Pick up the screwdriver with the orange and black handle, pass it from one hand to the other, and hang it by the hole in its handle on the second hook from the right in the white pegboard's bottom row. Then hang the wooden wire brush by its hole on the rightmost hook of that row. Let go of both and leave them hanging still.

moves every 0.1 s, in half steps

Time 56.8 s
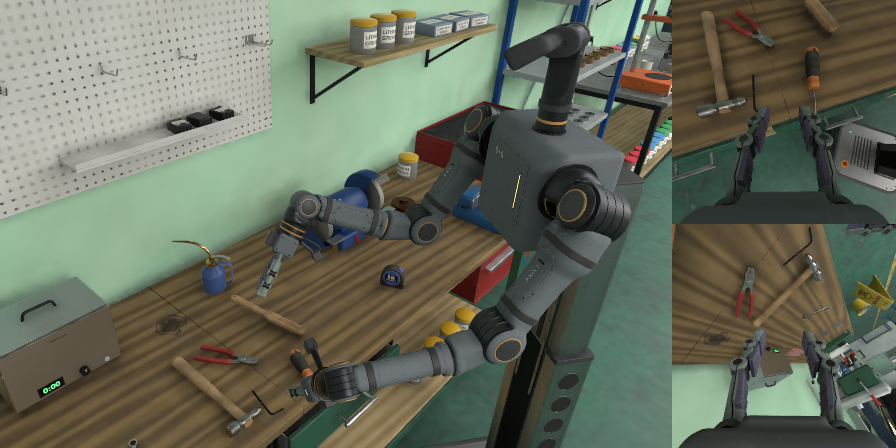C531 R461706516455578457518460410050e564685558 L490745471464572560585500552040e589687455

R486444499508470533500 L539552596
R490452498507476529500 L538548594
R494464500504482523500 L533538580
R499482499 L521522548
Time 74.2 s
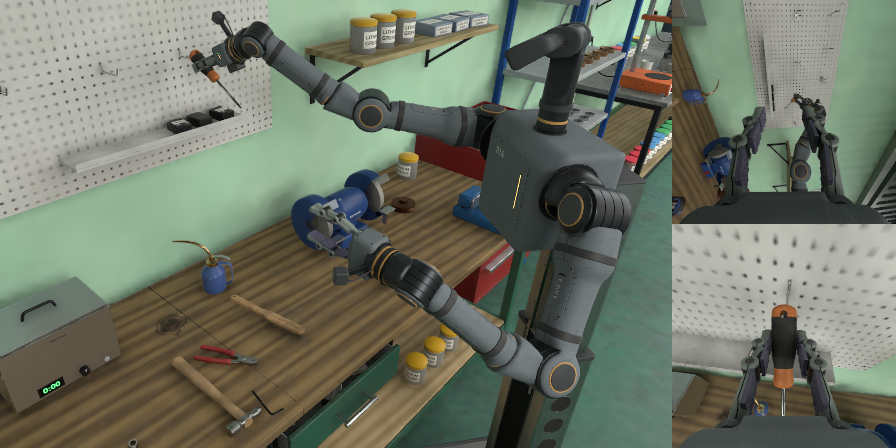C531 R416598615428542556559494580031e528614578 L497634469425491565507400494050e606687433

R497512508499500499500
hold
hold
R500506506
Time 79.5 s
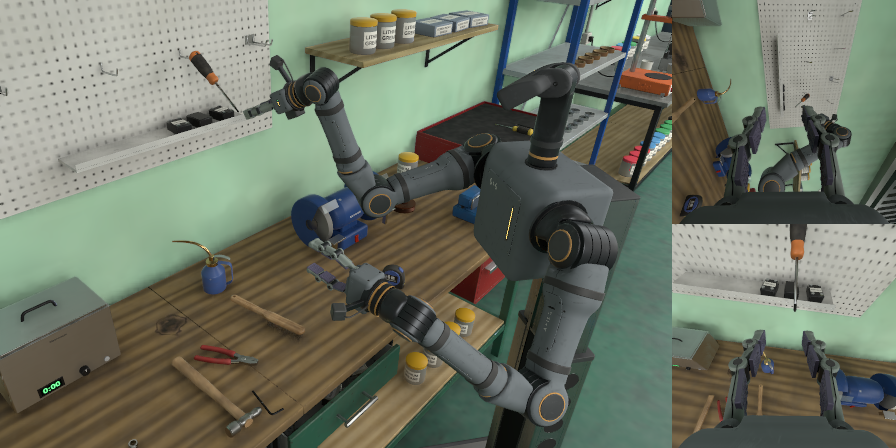C531 R455618580430545555560494580050e532664556 L497653469425491565507400494050e606706433

R477618483488502481500
R476630481488502481500
R478632482488500481497
R480632480490500480500
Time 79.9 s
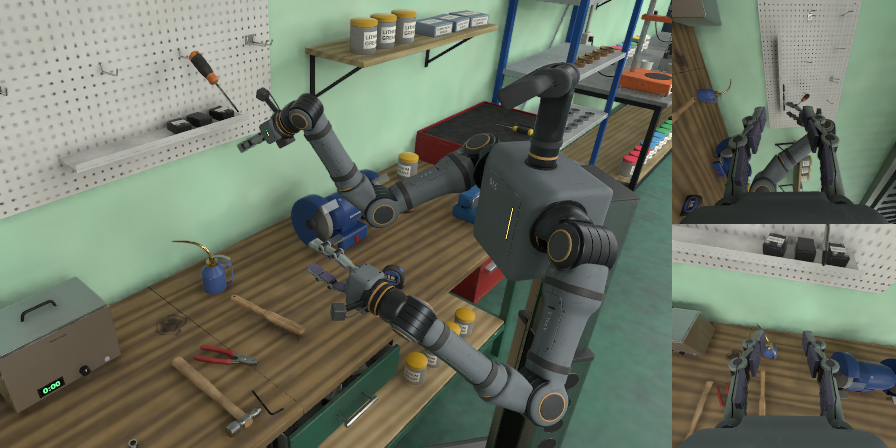C531 R450640577437557553560492580050e535672557 L497654469425491565507400494050e606706433

R481632482488500481500
R484632482490500482500
R485632484490498482500
R488632484488496484500
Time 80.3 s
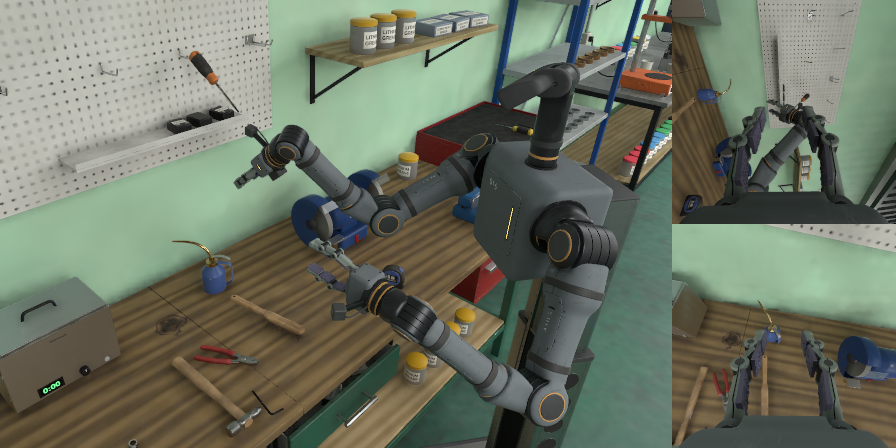C531 R447664573444567549559490580047e539679558 L497653469425491565507400494050e606706433

R490632485488496484500
R491634484488496487500
R494632484488496487497
R495632483488496489500
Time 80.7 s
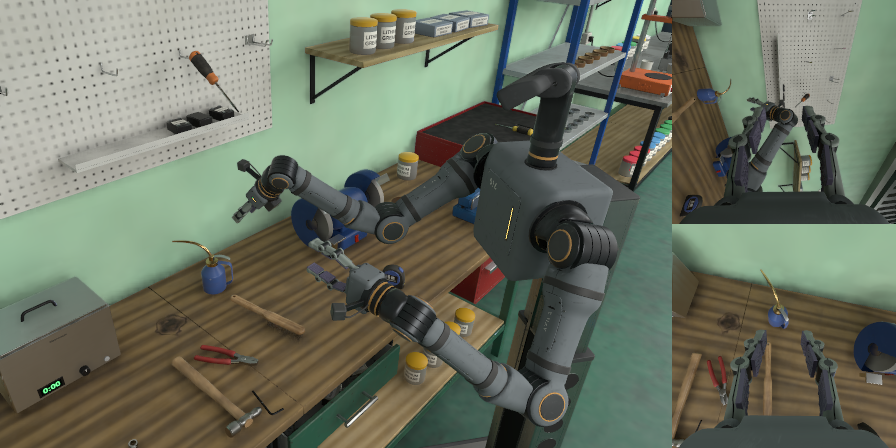C531 R444689570450575543556490582047e543686560 L497653469425491565507400494050e606706433

R498632483488496489500
R501632483485496489500
R504632483484496490500
R507632483484498490500
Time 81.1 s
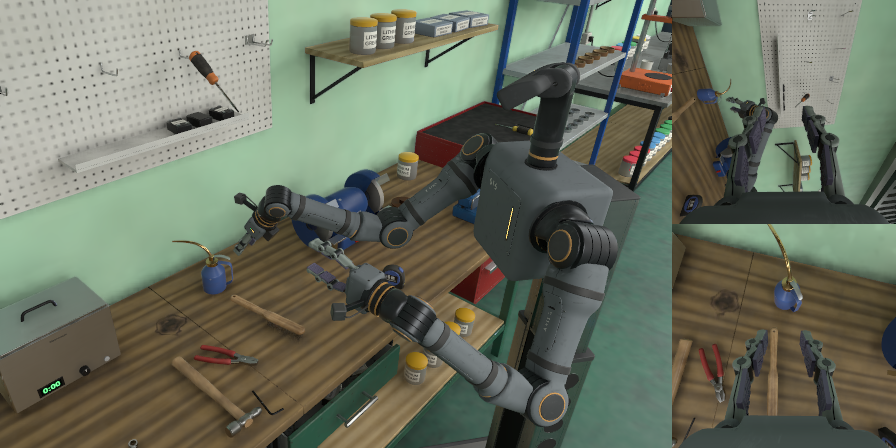C531 R444713567455582536554493584044e546690562 L497654469425491565507400494050e606706433

R510632484484498490500
R514630482482500489500
R517622483484500490497
R516602485486500491500
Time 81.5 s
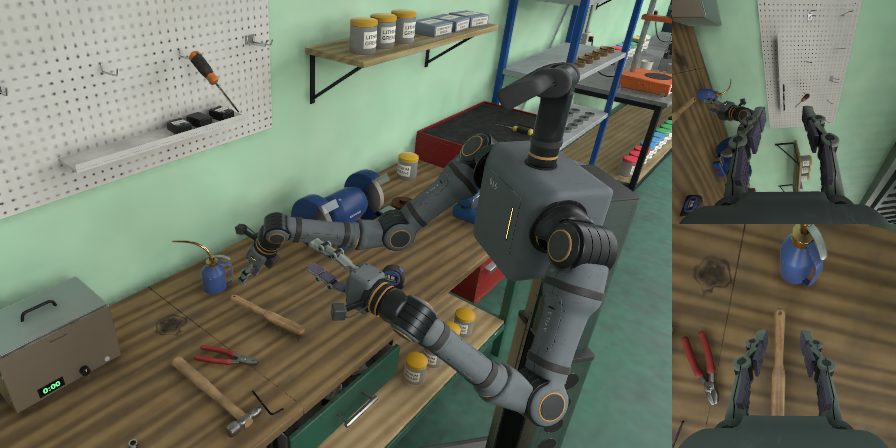C531 R445734564460587528553497585044e548693563 L497653469425491565507400494050e606706433

R515572490490500495500
R509538495495500497500
R506512498
hold
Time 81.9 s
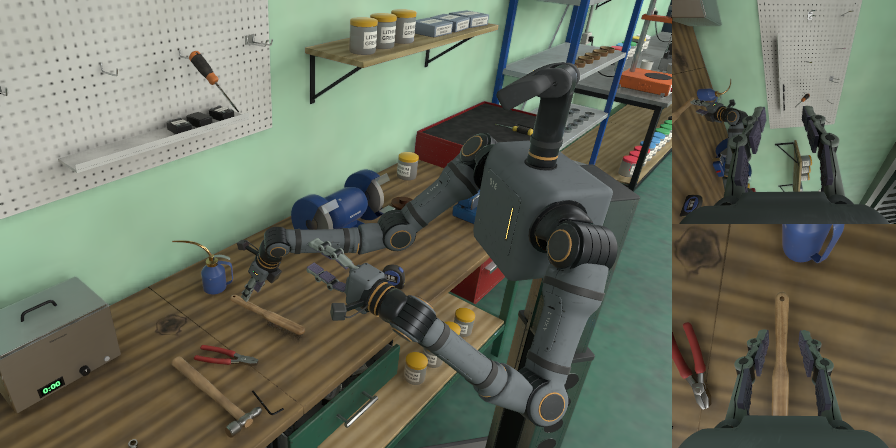C531 R447747563463590524554500584041e549693563 L497653469425491565507400494050e606706433

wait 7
R501498501
hold
hold
hold
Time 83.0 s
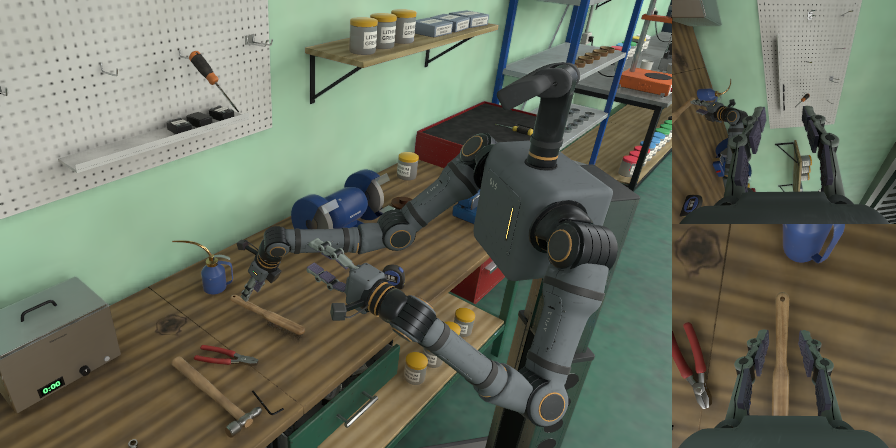C531 R447747562463590523553500585041e548693563 L497654469425491565507400494050e606706433

R499516501
R497536500
R499554499
R502558496
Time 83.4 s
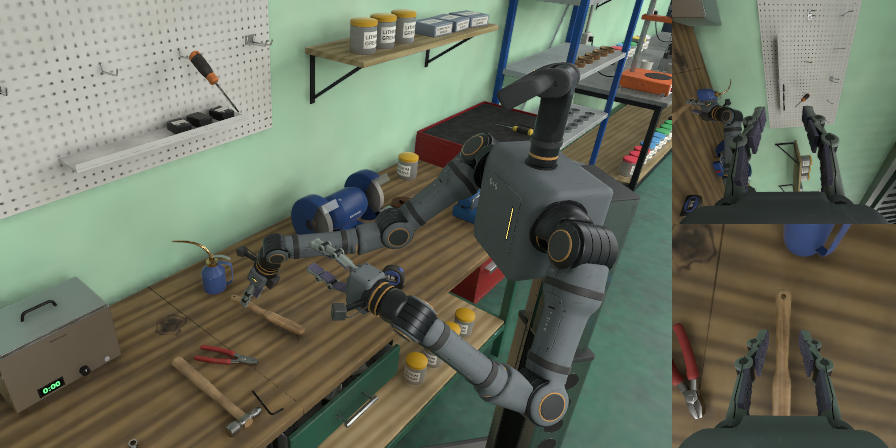C531 R446754562463590524554500584041e547691563 L497654469425491565507400494050e606706433

R506552495
R509538495
R509520498
hold
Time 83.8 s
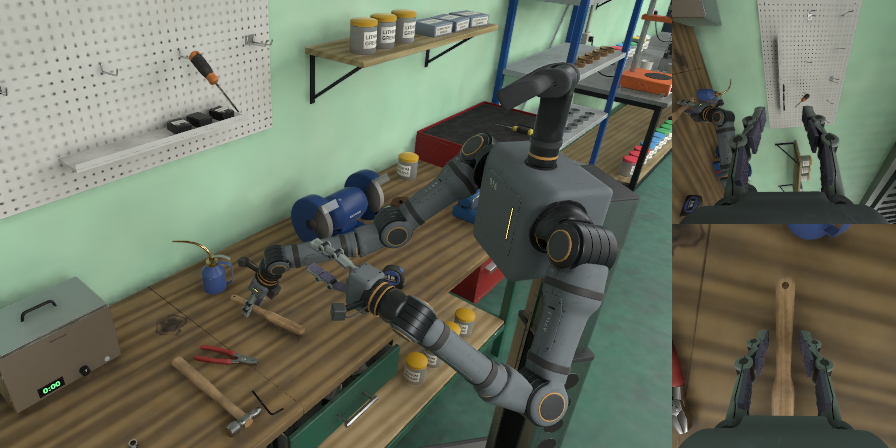C531 R446760562463590524554500584041e546690562 L497654469425491565507400494050e606706433

hold
R504498502500500500460
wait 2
R503496500
hold
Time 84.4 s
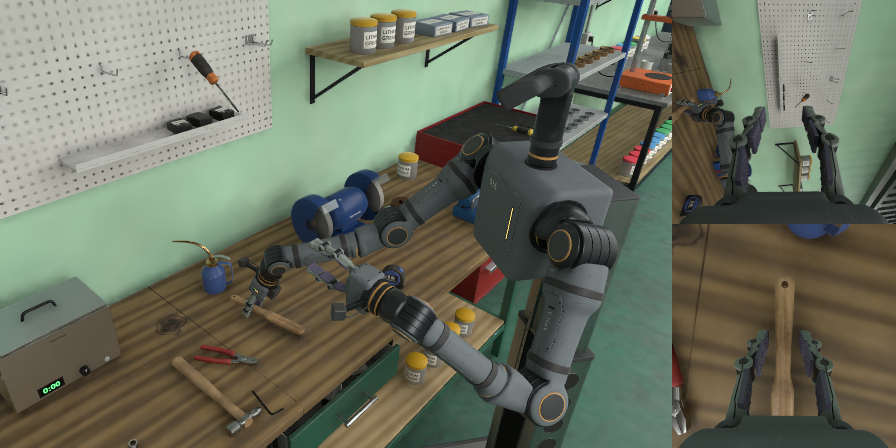C531 R446761562463590524553500584041e546690562 L497654469425491565507400494050e606706433

hold
hold
hold
hold
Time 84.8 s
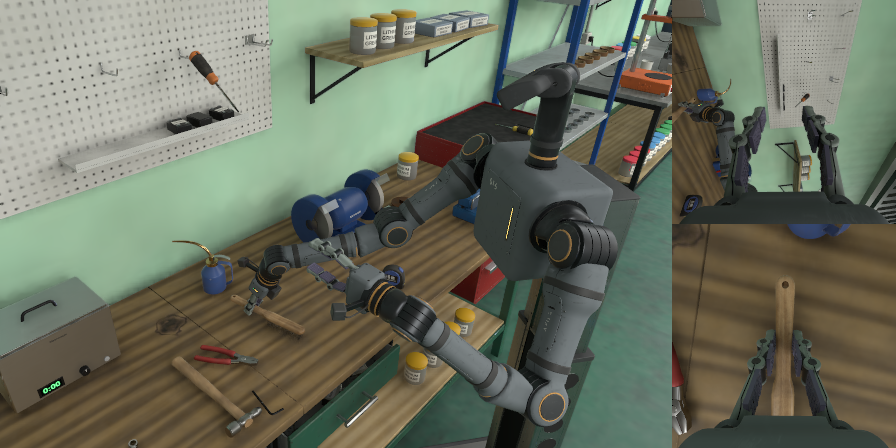C531 R446761562463590524553500584020e546690562 L497653469425491565507400494050e606706433

hold
hold
hold
R506478498
